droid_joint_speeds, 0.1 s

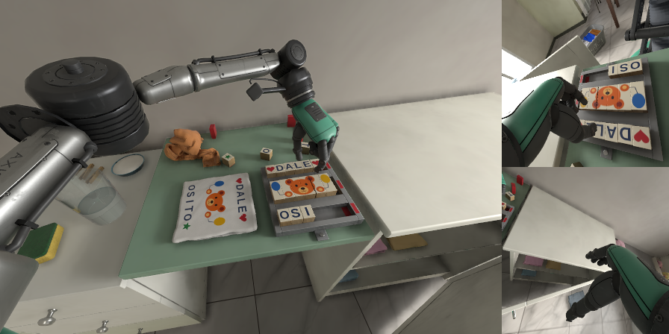R joints 75 129 -22 119 124 -77 10, 354 -408 312, 0 0 -100, 100 0 0, 96, tips 15 -12 123, 21 106 124, 4 106 125, -13 107 122, -28 104 102. L joints 115 15 -101 61 139 -83 -87, 555 -10 69, -1 1 -100, 61 79 0, 23, tips 14 -20 124, 15 -74 125, 6 -43 74, -10 -42 64, -22 -39 59. Torso joints 129. Base. Head 15 28. Camera 213 23 376, 68 22 -70, 24 -97 -7

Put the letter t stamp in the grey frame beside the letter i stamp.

[-0.01, 0.00, 0.00, 0.00, -0.01, 0.01, 0.01, 0.00, 0.000, 0.000, 0.000, 0.000, 0.000, 0.000, 0.000, 0.000, 0.000, 0.000, 0.000, 0.000, 0.000, 0.000, 0.000, -0.04, -0.07, -0.07, -0.49, -0.06, 0.71, 0.36, 0.76, 0.000, 0.000, 0.000, 0.000, 0.000, 0.000, 0.000, 0.000, 0.000, 0.000, 0.010, 0.003, 0.007, 0.001, 0.010, 0.002, 0.000, 0.000, 0.00, 0.00, 0.00]
